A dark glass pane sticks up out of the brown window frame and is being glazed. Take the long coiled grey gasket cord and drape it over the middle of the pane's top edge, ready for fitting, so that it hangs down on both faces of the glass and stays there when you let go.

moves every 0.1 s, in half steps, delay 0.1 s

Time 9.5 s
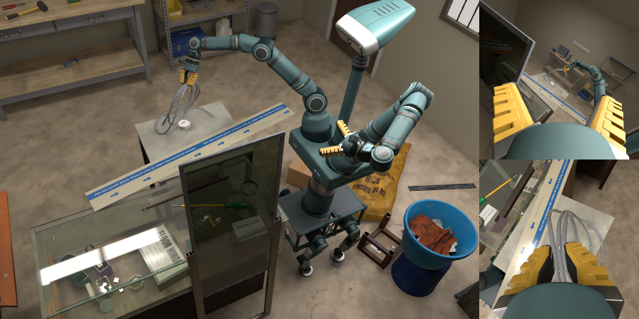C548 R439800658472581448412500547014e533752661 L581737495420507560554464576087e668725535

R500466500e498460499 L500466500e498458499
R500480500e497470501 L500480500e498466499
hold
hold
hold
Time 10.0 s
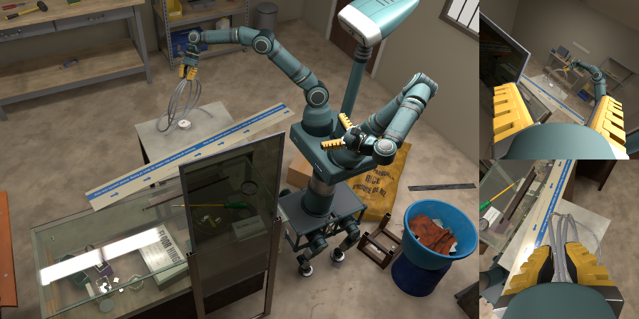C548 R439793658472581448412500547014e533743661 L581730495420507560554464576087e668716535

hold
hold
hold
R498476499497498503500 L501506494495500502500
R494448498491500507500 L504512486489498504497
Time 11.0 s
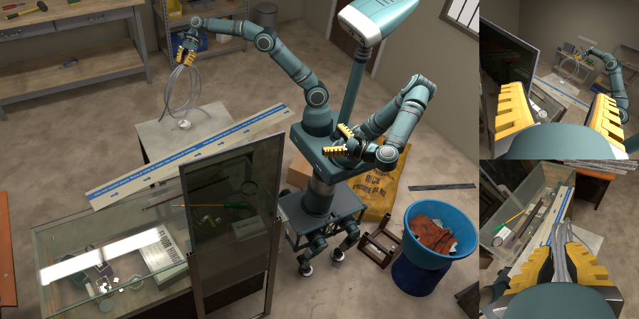C548 R437767655464568436413500550014e536742663 L582736489418512556554484582078e666716533

R541366457480492511500 L505536463466496514496
R553378447485490509500 L506534466466496514500
R562382442486488507500 L507534464466496514496
R567388440487488505500 L506534466467498512500
R567388440487488505500 L504536465467496512495
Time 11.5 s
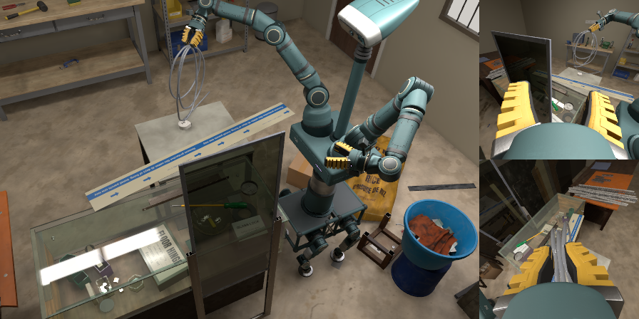C548 R450734643464554424410500543014e545732661 L584746480414517549551517584072e662716530

R568388438488488503500 L505536463466496514500
R571388437488488503500 L507536464466496514496
R572396433488488503500 L507534464468496513500
R578404431488488503500 L506534466468496513496
R585416424488486503500 L504534465466496514500
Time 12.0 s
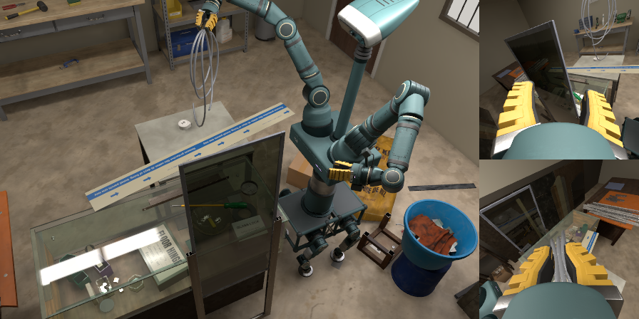C548 R468705625470544415406500533013e556724658 L585755470411520540545548576063e657716525

R592434418488486503500 L504534465466496514495
R599452412488486502500 L506534466467496512500
R604462410490486502500 L506534466467496512495
R607470409490486502500 L507534464466496514500
R606476406491486500500 L505534463468496514496
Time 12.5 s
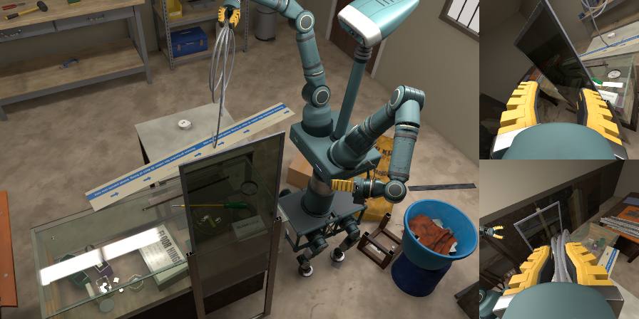C548 R494690602480535408402500521013e574716659 L587764461407520531535573558055e652717520

R607478404491486500500 L504536465468496514500
R607476404491486500500 L506534466468496513496
R606476406489486500500 L505530467469496511500
R603478407489486500500 L505528469471496511497
R602482405491488500500 L504528471473496512500
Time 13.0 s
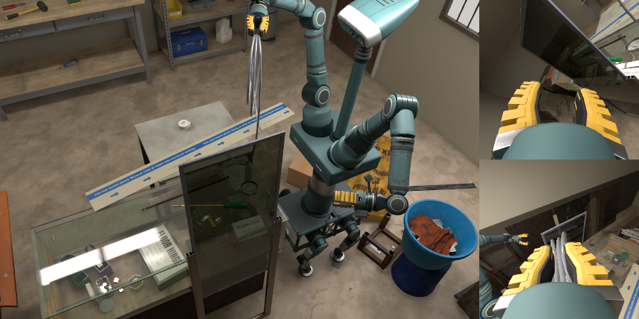C548 R522684577492527404400500508012e586714663 L588773452404516522524591535048e645720513

R598486399491488500500 L504530471474494510496
R597496392491488500500 L505530469474494510500
R587508389491488500500 L506528470473496512497
R580518386494490499500 L504526471473496512500
R573526381494490499500 L504528471473494512496
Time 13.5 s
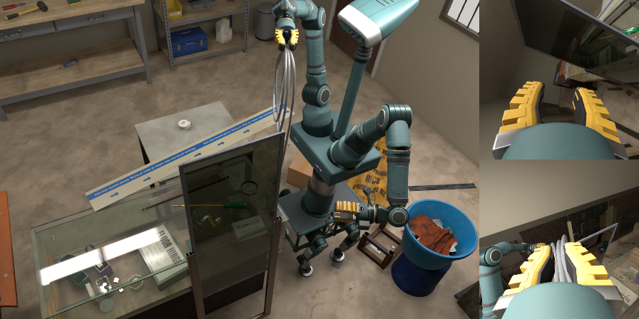C548 R547684549502520402400500498011e587713660 L589780444402510515512599512044e639724505

R570530378494492499500 L504528471476494511500
R568534377494492499500 L506528470476496511497
R566534374494494499500 L506526472476496511500
R555534373494496499500 L504524476478496510500
R546534369491500500500 L503518484483496508500
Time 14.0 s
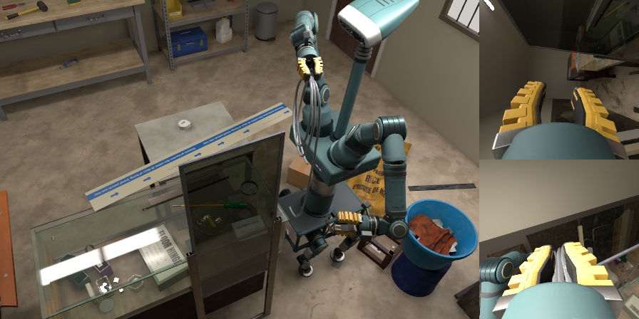C548 R565692516509515402400500491011e577712645 L590788436400502509501599490040e634731496

R531534367489504500500 L501512487489498504500
R517536366489506500500 L501506494495498502500
R500536363489510500500 L501502498
R478530375489512500500 L500500500500500500500
R462526386491512500500e516534387
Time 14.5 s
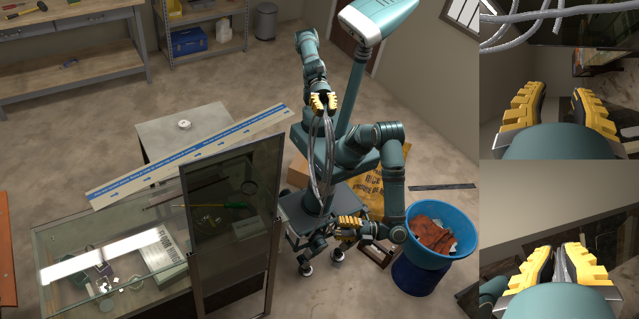C548 R570701481505507400400500495011e574716615 L591790434400500508498598483040e633734493

R449520406493512501500e512538401
R449514421493512501500e504542415
R449512437494510499500e495544426
R452510449496508500500e495542437
R461506464496508500500e496536453
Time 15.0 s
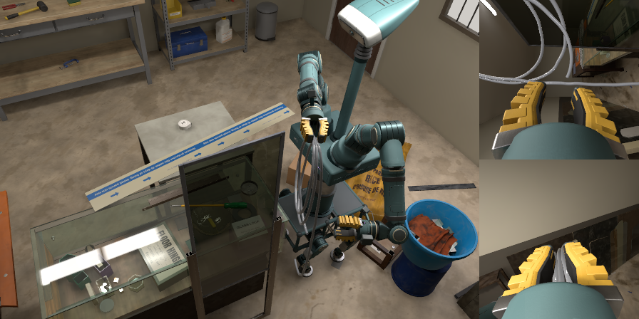C548 R559706459496502400400500504012e575726590 L591790434400500508499598483040e633733493

R474504474e498528464
R487502486e500516480
Re501506494
R499498502499502502500
R499498502
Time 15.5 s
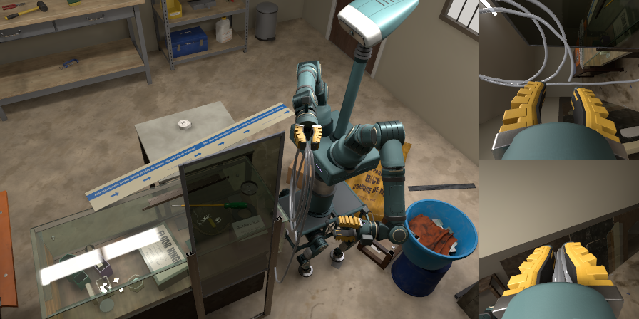C548 R554707454493500400400500507012e575732582 L591790434400500508499599483040e633734493

hold
hold
hold
hold
hold
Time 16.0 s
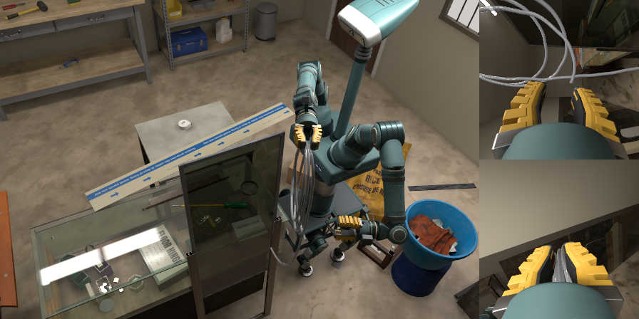C548 R554706454493500400400500507012e575732582 L591790434400500508499598483040e633734493

hold
hold
hold
hold
hold
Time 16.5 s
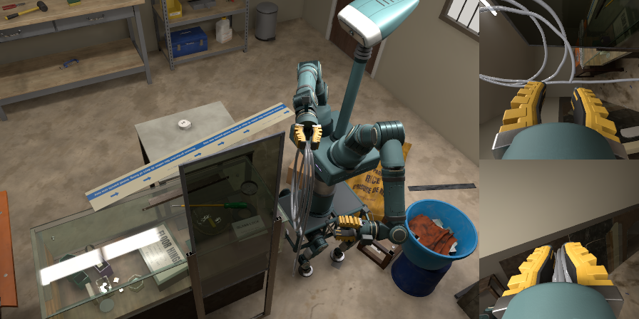C548 R554706454493500400400500507012e575732582 L591790434400500508498598483040e633734493

hold
hold
hold
hold
hold
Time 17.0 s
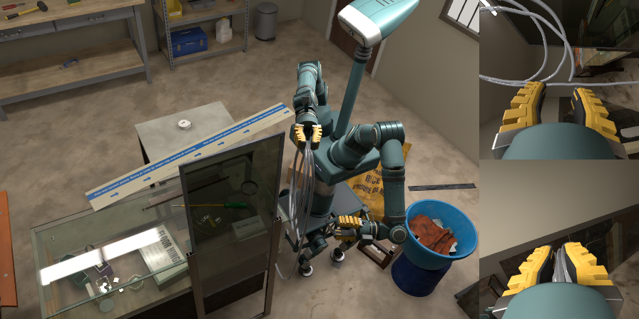C548 R554706454493500400400500507012e575732582 L591790434400500508498598483040e633734493

hold
hold
hold
hold
hold
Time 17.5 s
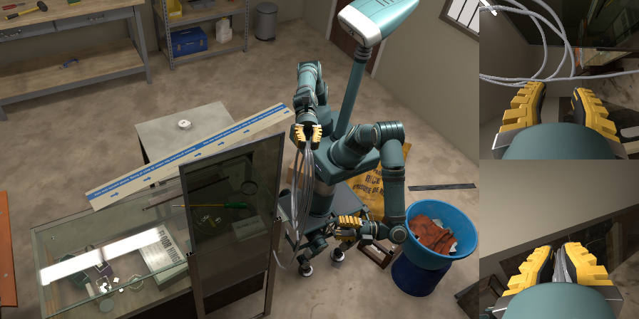C548 R554706454493500400400500507012e575732582 L591790434400500508498598483040e633734493

hold
hold
hold
hold
hold
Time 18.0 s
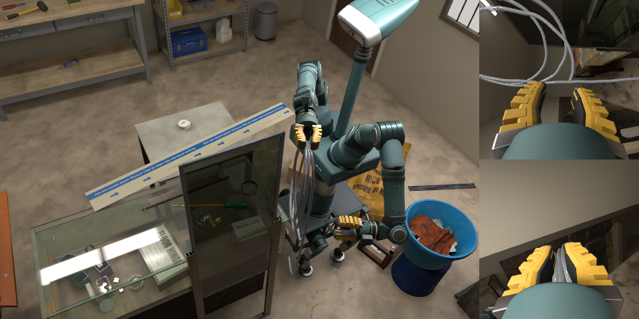C548 R554706454493500400400500507012e575732582 L591790434400500508498598483040e633734493

hold
hold
hold
hold
hold
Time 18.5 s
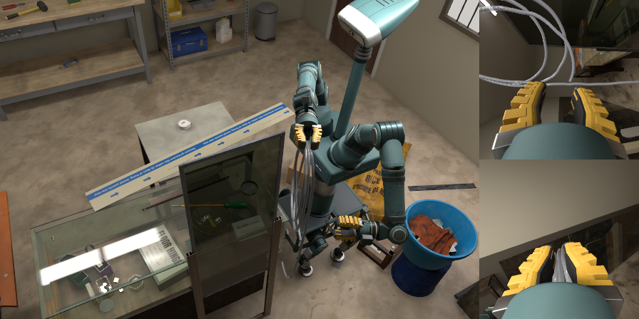C548 R554706454493500400400500507012e575732582 L591790434400500508498598483040e633734493

hold
hold
hold
hold
hold
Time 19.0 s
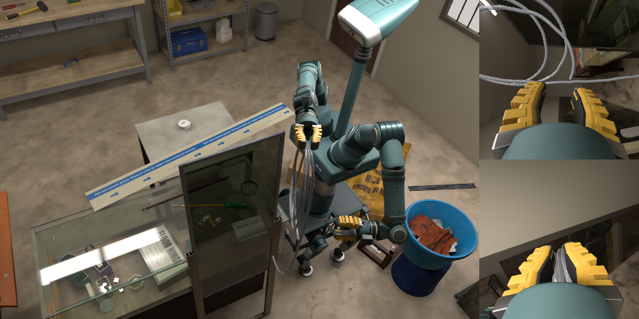C548 R554706454493500400400500507012e575732582 L591790434400500508498598483040e633734493

hold
hold
hold
hold
hold
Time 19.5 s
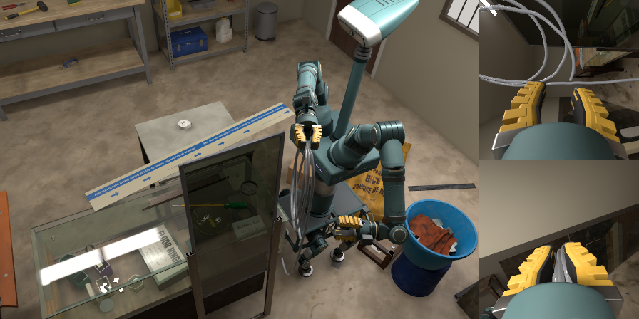C548 R554706454493500400400500507012e575732582 L591790434400500508498598483040e633734493

hold
hold
hold
hold
hold
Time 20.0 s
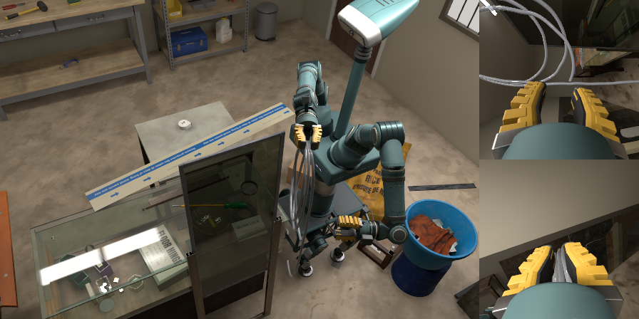C548 R554706454493500400400500507012e575732582 L591790434400500508498598483040e633734493

hold
hold
hold
hold
hold
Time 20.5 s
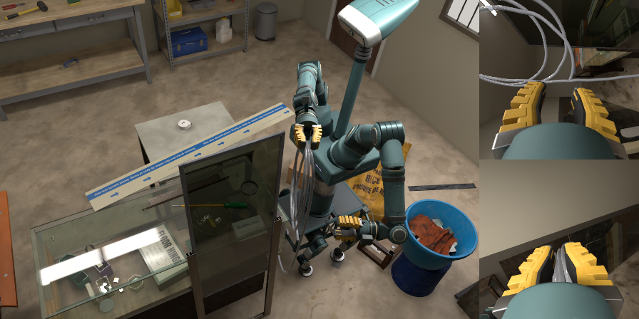C548 R554706454493500400400500507012e575732582 L591790434400500508498598483040e633734493

hold
hold
hold
hold
hold
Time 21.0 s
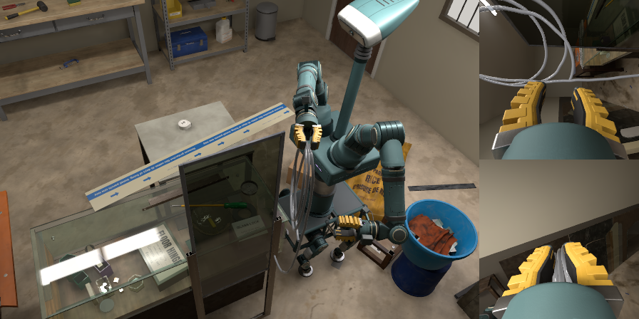C548 R554706454493500400400500507012e575732582 L591790434400500508498598483040e633734493

L483500499494500499494
L461500499487500501500
L440500498480500502500
L427500497475500502500
L418498497475500502500
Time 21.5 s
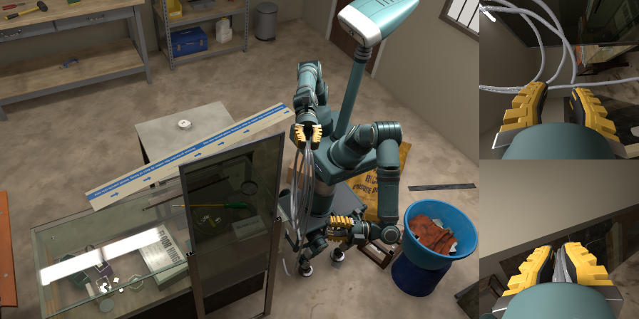C548 R554706454493500400400500507012e575732582 L582790434400500508498596472036e631734493

L420498498478500501500
L426500501482500501500
L434500502489500500500e468504504
L438498502494498499500
L442500503496498500500
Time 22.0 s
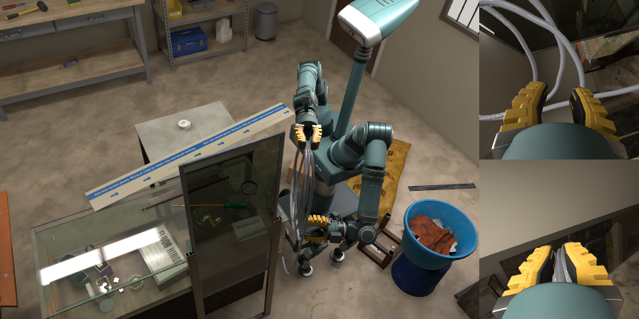C548 R554706454493500400400500507012e575732582 L562789434400500508497590457036e623735493

L453500504
L462500503
L478500501
hold
hold
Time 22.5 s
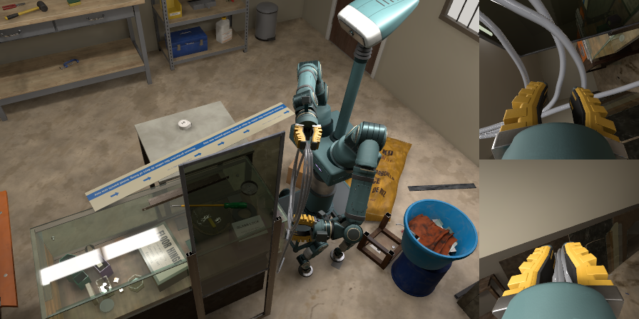C548 R554706454493500400400500507012e575732582 L552790434400500508497590456036e618736494

hold
hold
hold
hold
hold
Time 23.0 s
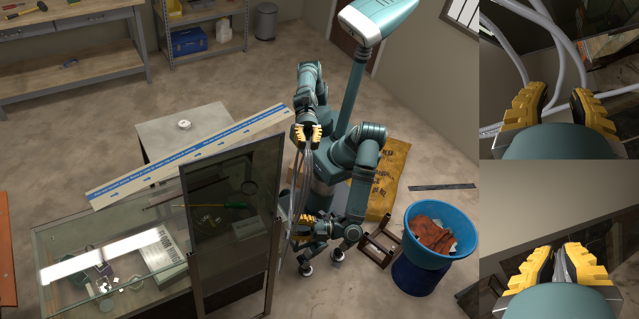C548 R554706454493500400400500507012e575732582 L552790434400500508497590456036e618736494

hold
hold
hold
hold
hold
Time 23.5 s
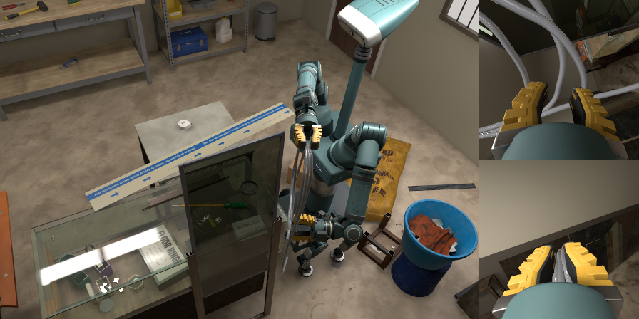C548 R554706454493500400400500507012e575732582 L552790434400500508497590456036e618736494

hold
hold
hold
hold
hold
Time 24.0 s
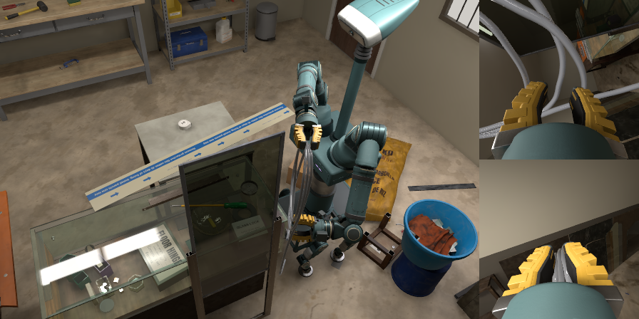C548 R554706454493500400400500507012e575732582 L552790434400500508497590456036e618736494

hold
hold
hold
hold
hold
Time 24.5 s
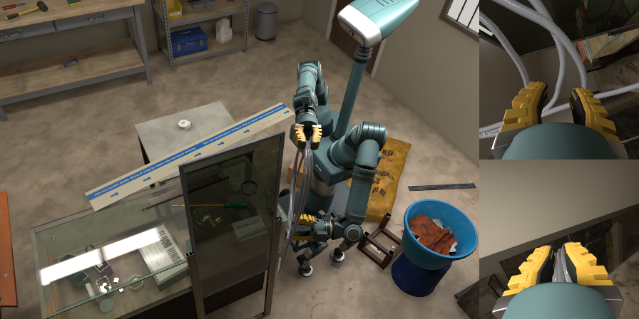C548 R554706454493500400400500507012e575732582 L552790434400500508497590456036e618736494

hold
hold
hold
hold
hold
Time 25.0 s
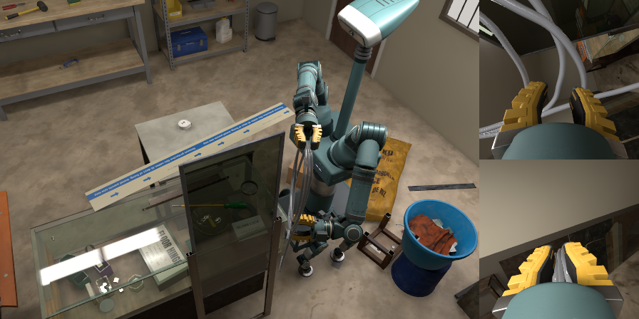C548 R554706454493500400400500507012e575732582 L552790434400500508497590456036e618736494

hold
hold
hold
L499498502
L490496502
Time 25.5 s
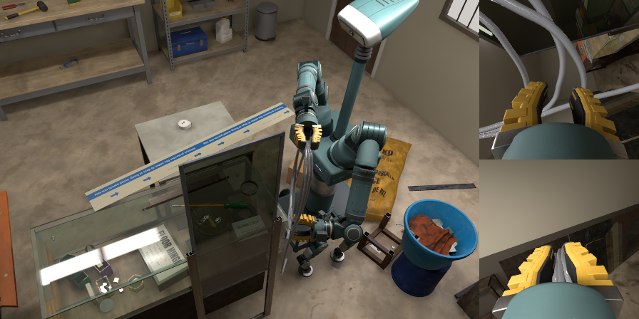C548 R554706454493500400400500507012e575732582 L552790434400500508497590456036e618736494

L483494504
L486496503
hold
hold
L502500501500500500464
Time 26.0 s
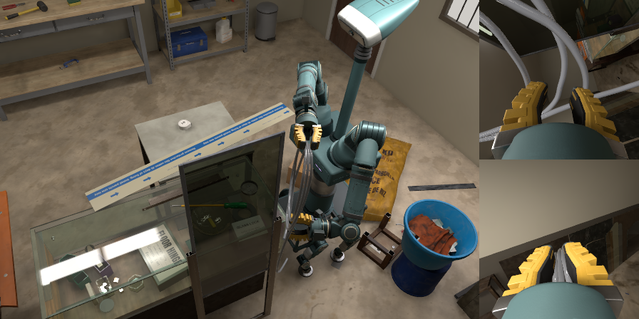C548 R554706454493500400400500507012e575732582 L549789435400500508497590456036e618736494

hold
hold
hold
L500500500
hold
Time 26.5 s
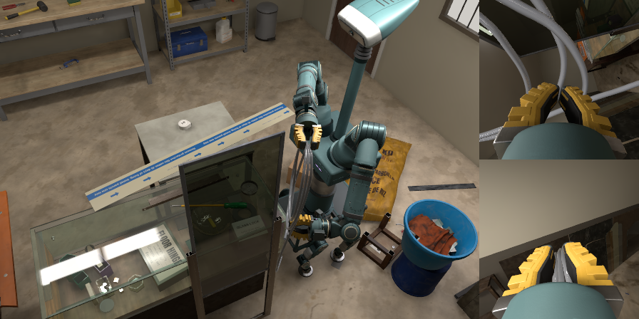C548 R554706454493500400400500507012e575732582 L550789435400500508497590456000e618736494

hold
hold
hold
hold
hold
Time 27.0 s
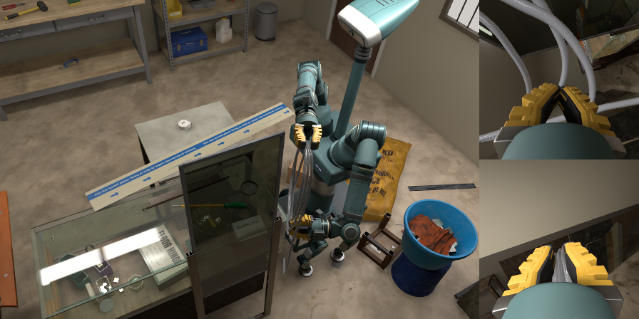C548 R554706454493500400400500507012e575732582 L550789435400500508497590456000e618736494

hold
hold
hold
hold
hold
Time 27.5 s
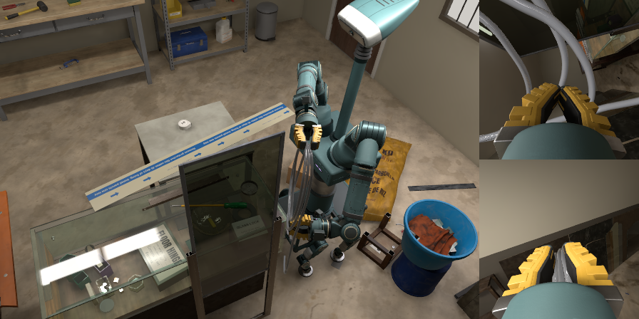C548 R554706454493500400400500507012e575732582 L550789435400500508497590456000e618736494

hold
hold
hold
hold
hold
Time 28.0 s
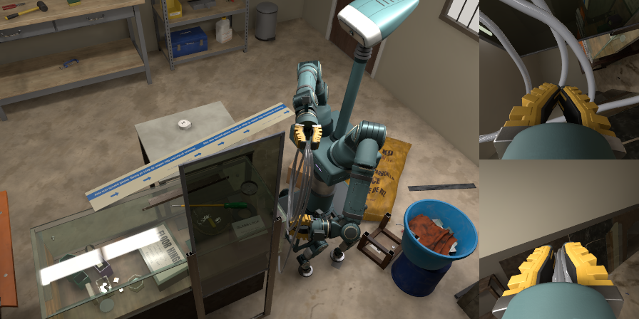C548 R554706454493500400400500507012e575732582 L550789435400500508497590456000e618736494

hold
hold
hold
hold
hold
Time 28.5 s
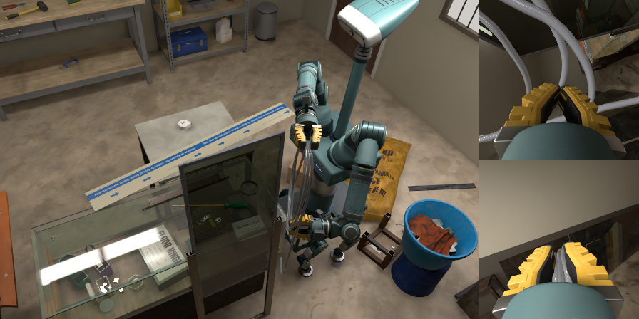C548 R554706454493500400400500507012e575732582 L550789435400500508497590456000e618736494

hold
hold
hold
hold
hold
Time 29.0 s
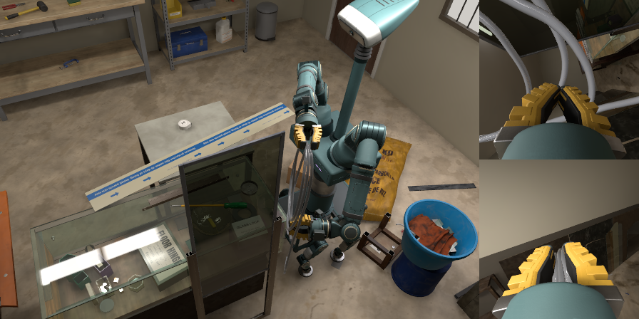C548 R554706454493500400400500507012e575732582 L550789435400500508497590456000e618736494

hold
hold
hold
hold
L500500500500500500528
